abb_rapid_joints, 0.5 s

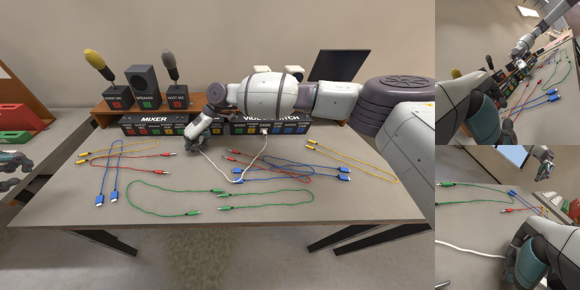R joints 122 25 -100 89 122 -59 -63, 693 87 6, -1 0 -100, -42 91 0, 0, tips 24 50 134, 28 65 136, 9 54 85. L joints 124 112 -101 106 156 -55 -87, 489 570 110, 32 -39 -86, -54 67 -50, 14, tips 24 -34 133, 26 -82 136, 8 -54 93. Torso joints 327. Base. Head 0 45. Camera 248 0 479, 71 0 -71, 0 -100 0
T_ROB_R: MoveAbsJ [121.9,25.2,-99.8,88.7,121.9,-58.8,-63.5], vmax, fine, tool0;
T_ROB_R: g_MoveTo 0.0;
T_ROB_R: Set_thumb [24.4,49.7,133.7];
T_ROB_R: Set_index [27.7,65.3,135.6];
T_ROB_R: Set_middle [8.7,53.6,85.0];
T_ROB_L: MoveAbsJ [124.0,112.1,-100.8,106.1,156.2,-55.4,-87.1], vmax, fine, tool0;
T_ROB_L: g_MoveTo 14.0;
T_ROB_L: Set_thumb [24.4,-33.8,133.5];
T_ROB_L: Set_index [26.1,-82.0,135.6];
T_ROB_L: Set_middle [8.4,-54.4,92.8];
Set_torso [327.5];
Set_base [0.0,0.0,0.0];
Set_head [0.0,45.0];

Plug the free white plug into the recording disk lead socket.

T_ROB_R: MoveAbsJ [123.2,29.6,-102.5,99.9,118.5,-52.4,-56.4], vmax, fine, tool0;
T_ROB_R: Set_thumb [27.6,70.3,120.7];
T_ROB_R: Set_index [32.2,46.3,122.6];
T_ROB_R: Set_middle [8.7,54.8,79.8];
T_ROB_L: MoveAbsJ [124.0,112.0,-100.7,106.0,156.2,-55.5,-87.1], vmax, fine, tool0;
T_ROB_L: Set_thumb [24.2,-33.8,133.7];
T_ROB_L: Set_index [25.6,-81.7,135.4];
T_ROB_L: Set_middle [8.4,-53.7,92.9];
